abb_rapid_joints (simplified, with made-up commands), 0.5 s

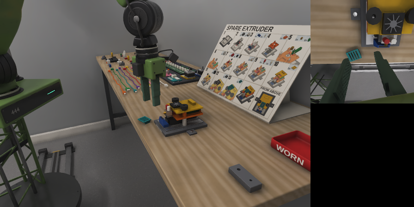R joints 6 34 124 0 22 129, 701 -62 74, 1 0 -100, 70 -71 0, 46. Torso joints 597. Base. Camera 846 -644 317, -21 90 -38, 98 20 -7
MoveAbsJ [5.6,34.0,123.7,0.5,21.8,129.4], v10, fine, tool0;
g_MoveTo 46.1;
Set_torso [596.7];
Set_base [0.0,0.0,0.0];

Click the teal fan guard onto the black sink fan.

MoveAbsJ [5.0,37.4,128.7,-0.4,13.8,123.9], v150, fine, tool0;
